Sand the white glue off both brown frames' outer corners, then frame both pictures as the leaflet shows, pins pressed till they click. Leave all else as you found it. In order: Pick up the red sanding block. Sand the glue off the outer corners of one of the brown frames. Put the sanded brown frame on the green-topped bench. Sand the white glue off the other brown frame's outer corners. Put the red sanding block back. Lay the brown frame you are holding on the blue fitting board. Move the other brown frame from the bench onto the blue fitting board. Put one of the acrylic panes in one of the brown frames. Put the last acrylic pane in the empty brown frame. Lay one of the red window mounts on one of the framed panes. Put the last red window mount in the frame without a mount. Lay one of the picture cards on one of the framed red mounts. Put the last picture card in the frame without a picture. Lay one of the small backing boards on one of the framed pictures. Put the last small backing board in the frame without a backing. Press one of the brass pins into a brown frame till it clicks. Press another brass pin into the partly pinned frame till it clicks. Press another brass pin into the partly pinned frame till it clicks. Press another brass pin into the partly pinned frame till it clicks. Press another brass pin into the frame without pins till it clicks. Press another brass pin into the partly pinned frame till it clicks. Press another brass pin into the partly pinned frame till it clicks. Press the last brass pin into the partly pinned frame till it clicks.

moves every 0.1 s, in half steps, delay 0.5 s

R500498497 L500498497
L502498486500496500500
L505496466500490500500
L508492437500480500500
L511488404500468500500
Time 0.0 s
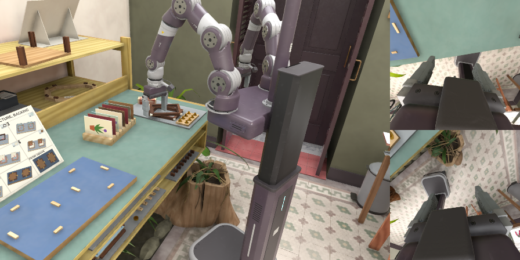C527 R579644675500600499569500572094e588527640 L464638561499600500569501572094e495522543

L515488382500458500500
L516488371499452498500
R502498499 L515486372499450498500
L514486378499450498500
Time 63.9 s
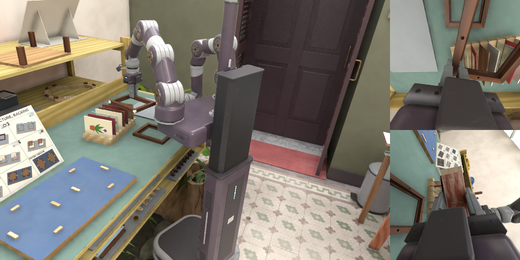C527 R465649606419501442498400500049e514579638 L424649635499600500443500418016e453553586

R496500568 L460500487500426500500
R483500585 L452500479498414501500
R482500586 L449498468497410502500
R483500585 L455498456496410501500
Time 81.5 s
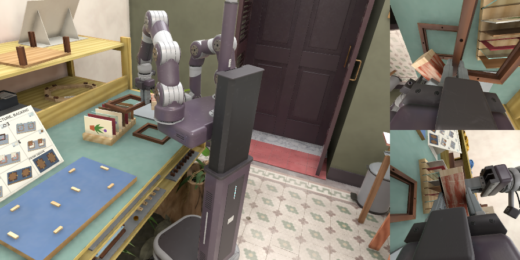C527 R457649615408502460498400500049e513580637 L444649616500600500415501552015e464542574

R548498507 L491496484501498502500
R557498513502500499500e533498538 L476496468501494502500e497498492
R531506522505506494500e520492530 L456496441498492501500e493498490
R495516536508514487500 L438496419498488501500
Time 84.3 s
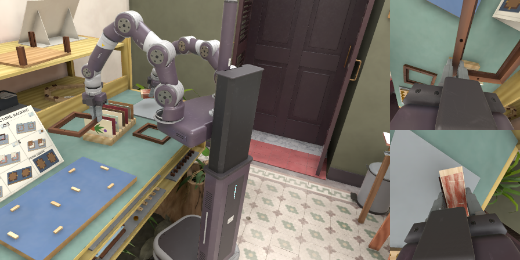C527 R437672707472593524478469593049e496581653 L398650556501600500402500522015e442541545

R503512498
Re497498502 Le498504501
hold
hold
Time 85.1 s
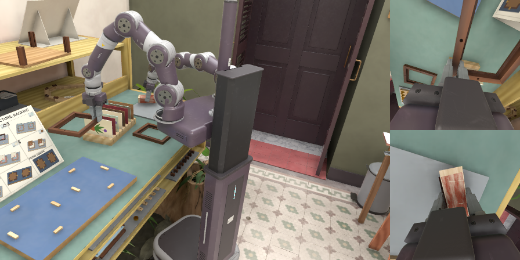C527 R432684711478597513494485599049e491601659 L398650556501600500402501522015e442541545

hold
L503498500
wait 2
R502498499
R502502499
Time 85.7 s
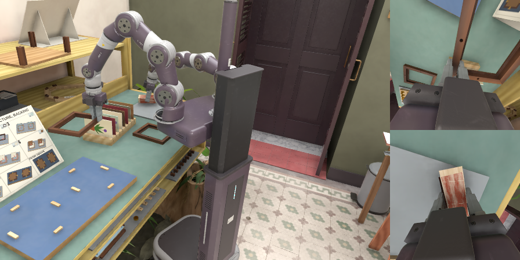C527 R433684711478597513494485599049e491600659 L398650557501600500402501522015e442541545

R500508497
R500510497
R502510499
R502508499
R500508497
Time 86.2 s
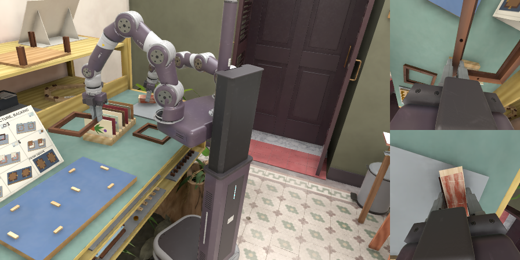C527 R433684711478597513494485599049e491601659 L398650557501600500402501522015e442541545

R503498498500500500500
hold
hold
hold
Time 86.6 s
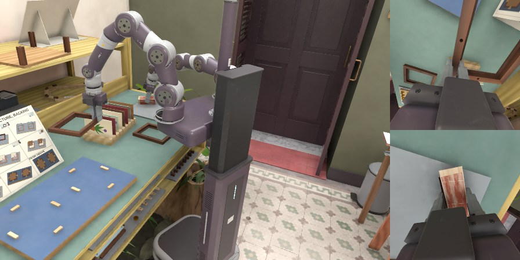C527 R432687711478597513494485599049e491603659 L398650557501600500402501522015e442541545

hold
hold
R504496499500500500522 L506498481500492500500
R504494499 L511502457500480500500
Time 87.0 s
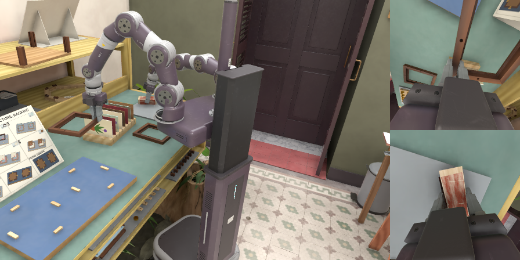C527 R432687711477597513494485599049e491603659 L398650557501600500402501522015e442541545

R508480494 L512504426498464501500
R511460492 L512506402498452501500
R516438491 L507512385498446501500
R522430489 L498518377498440501500
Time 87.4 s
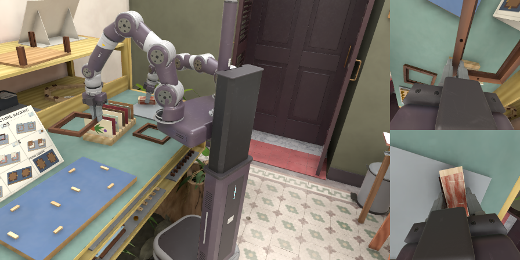C527 R432687711477597513494485599049e491603659 L398650556501600500402501521015e442541545

R534450485499502498500 L490526376496440501500
R548478484498504497500 L483530380496446501500
R577486480498508494500 L477534382497448502500
R609482472497510492500 L470536383497450502500
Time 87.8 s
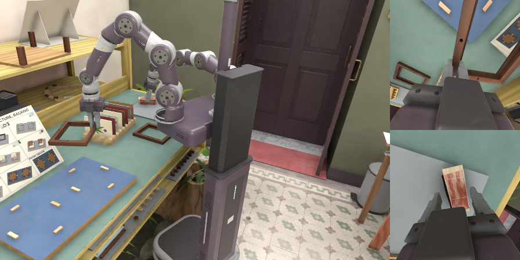C527 R434681710477596513494485599071e492598659 L400651539501600501400501492015e443540538

R627480463495512494500 L467536382496454501500
R633480461494514492500 L466536383496458501500
R636480461494516492500 L460536385497460502500
R636480461494518492500 L458536387497462502500
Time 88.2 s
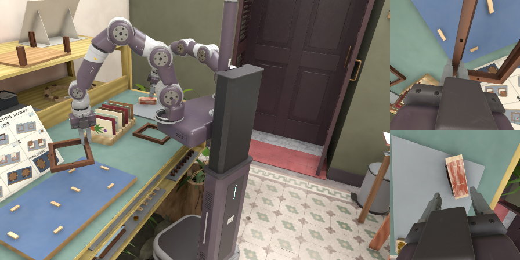C527 R442672707479597513496485599071e495583657 L397658513501600502413501451015e438545525

R633482461493520490500 L456536391497466502500
R635480460493522490500 L454536395497470502500
R635480460492522493500 L461538414497476502500
R638480457492526493500 L472538436497482502500
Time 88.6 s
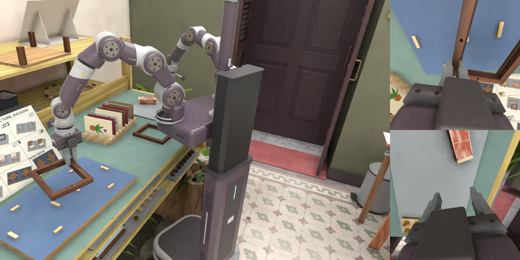C527 R468668700484598513505488599071e507566653 L390666488501600501434502425015e431555510

R635480457491530492500 L485530466
R635480457492532493500 L496520488
R634480455491536494500 L499508498497498500500
R631480455491538494500
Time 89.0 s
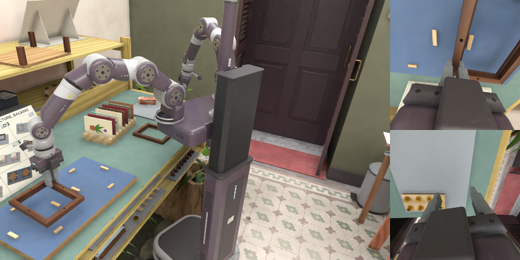C527 R496664691491599511519491598071e521553648 L380674465500600502454501411015e425572496

R625478454491540494500 L500498500
R614480455491540494500
R588484467492532496500
R559490479495522496500
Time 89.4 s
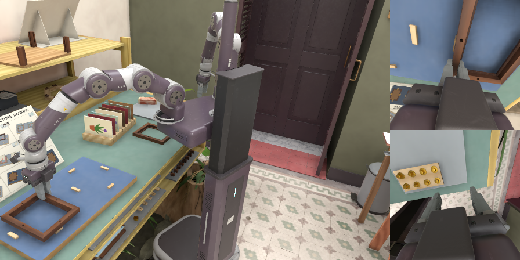C527 R525659681496600507540495591071e536545642 L377681458499600501460500409015e423582491

R531496492
R513498500499504498500
R504500502
hold
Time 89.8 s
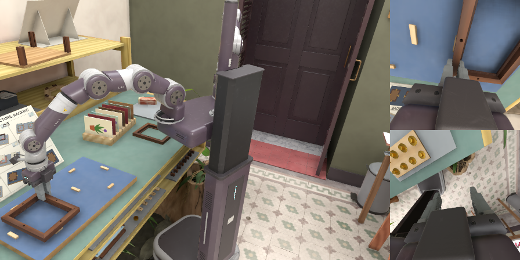C527 R549655671499600502564499576071e548540634 L377681458500600501460500408015e422583491

hold
hold
R501500504
R502502506 L502496503
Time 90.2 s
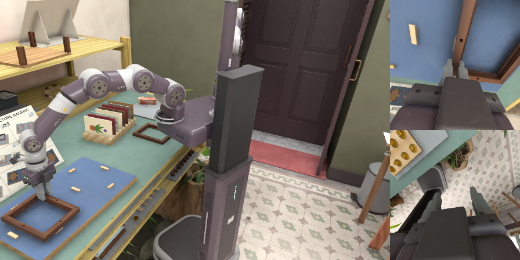C527 R555654670500600501570500572071e551538632 L377681458500600500460500408015e422583491

hold
L501496502
hold
hold
L492494499498502501500
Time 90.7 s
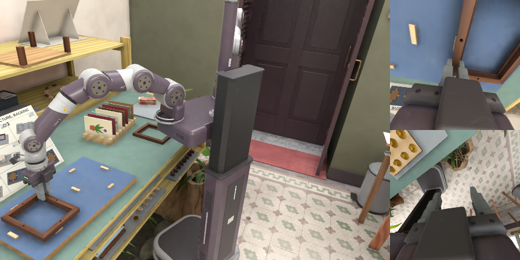C527 R555654670500600501570499571071e551539632 L377681458500600500460500408015e422583491

L483492498
L479492498497502500500
L483494500497502500500
L488494501
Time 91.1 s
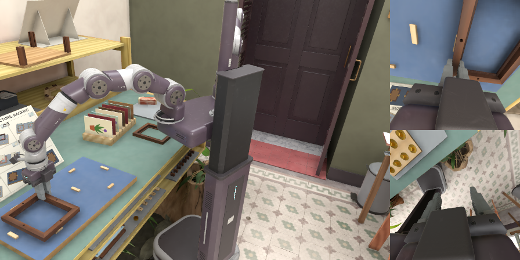C527 R555654670500600501570499572071e551539632 L377681458500600500460500408015e422583491

L497496502498500501500
hold
hold
L502498499
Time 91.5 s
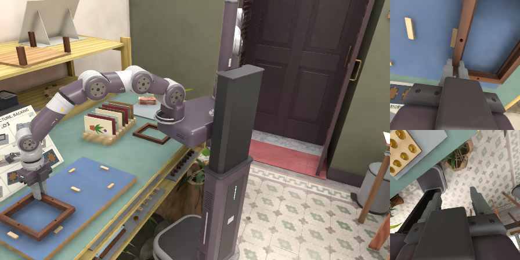C527 R555654670500600501570499572071e551539632 L373680458500600499459499409015e421585492

R501500502 L502502499
L503506500
L503508500
L501508502500500503500
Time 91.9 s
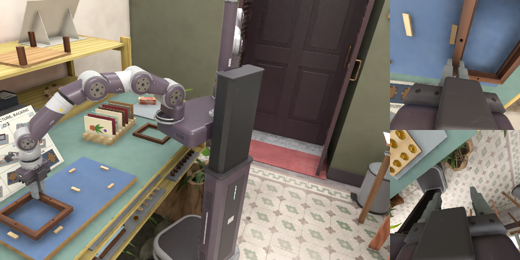C527 R555654670500600501570500572071e551539632 L372680458499600499459499409015e420585492

L501508502
L503508500
L503508500
L501508502
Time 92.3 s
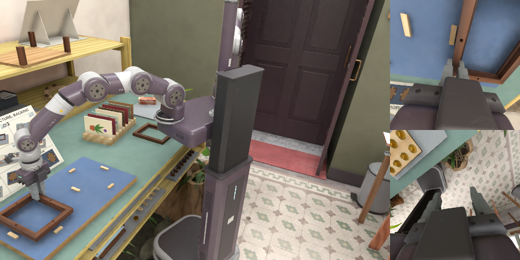C527 R555654670500600501570499572071e551539632 L372681458499600499459499409015e420586492

L501508502
L501508502
L501508502
L501496502500500500500
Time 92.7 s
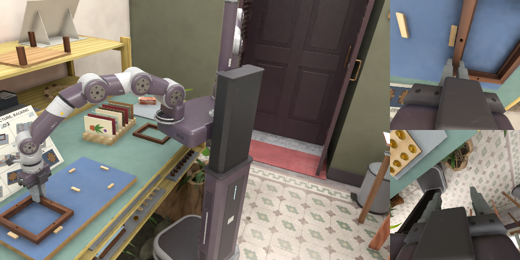C527 R555654670500600501570500572071e551539632 L372683458498600499459498409015e420588491

hold
hold
hold
hold
